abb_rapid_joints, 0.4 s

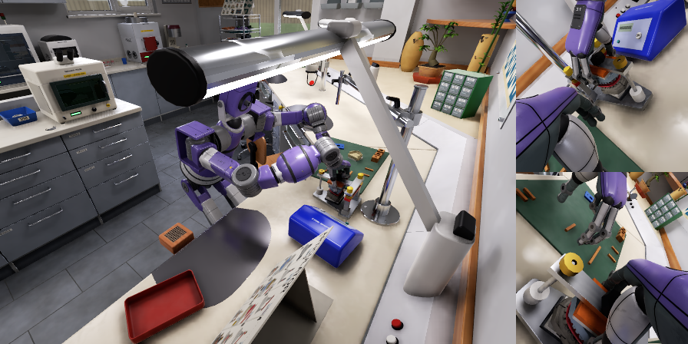R joints 119 11 -62 68 87 -75 -44, 619 70 94, 25 0 -97, -2 100 0, 61, tips 16 9 125, 25 83 125, 6 87 125, -10 43 56. L joints 110 64 -54 126 76 -83 36, 485 188 93, 0 0 -100, -92 38 0, 82, tips 15 2 124, 24 -95 126, 7 -95 125, -10 -40 67. Torso joints 308. Base. Camera 889 -763 690, -54 64 -54, 78 63 -2
T_ROB_R: MoveAbsJ [118.8,11.4,-62.0,67.5,87.5,-75.4,-43.7], vmax, fine, tool0;
T_ROB_R: g_MoveTo 60.6;
T_ROB_R: Set_thumb [15.8,9.1,124.6];
T_ROB_R: Set_index [24.7,82.8,125.4];
T_ROB_R: Set_middle [6.2,86.7,125.2];
T_ROB_R: Set_ring [-10.0,43.3,56.1];
T_ROB_L: MoveAbsJ [109.5,63.7,-54.0,126.1,75.9,-82.7,36.3], vmax, fine, tool0;
T_ROB_L: g_MoveTo 82.0;
T_ROB_L: Set_thumb [14.8,1.9,124.1];
T_ROB_L: Set_index [23.8,-95.0,125.5];
T_ROB_L: Set_middle [6.5,-95.2,125.3];
T_ROB_L: Set_ring [-9.8,-40.3,66.6];
Set_torso [308.4];
Set_base [0.0,0.0,0.0];

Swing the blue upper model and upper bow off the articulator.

T_ROB_R: MoveAbsJ [120.6,9.8,-61.4,63.9,88.9,-77.8,-44.5], vmax, fine, tool0;
T_ROB_R: g_MoveTo 46.0;
T_ROB_R: Set_thumb [18.7,47.9,115.4];
T_ROB_R: Set_index [22.3,62.7,122.4];
T_ROB_R: Set_middle [6.1,66.8,121.2];
T_ROB_R: Set_ring [-9.9,43.4,56.2];
T_ROB_L: Set_thumb [15.0,1.2,124.0];
T_ROB_L: Set_index [23.7,-94.8,125.5];
T_ROB_L: Set_middle [6.5,-95.0,125.3];
T_ROB_L: Set_ring [-9.9,-40.2,66.7];
Set_base [-0.2,0.0,0.0];
